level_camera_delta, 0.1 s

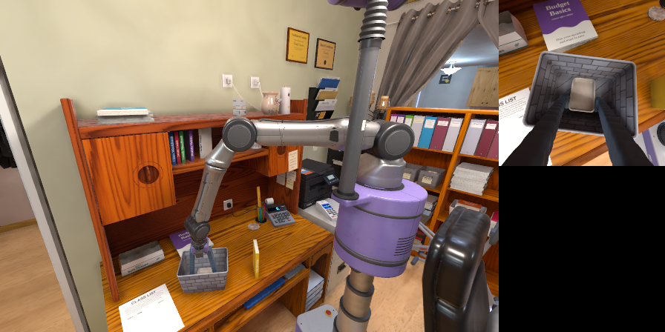R -229 920 864, -3 97 24, 99 0 12, 89. Camera 957, 0 31 95, 100 -1 0

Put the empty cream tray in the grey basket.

R500499500500500500495
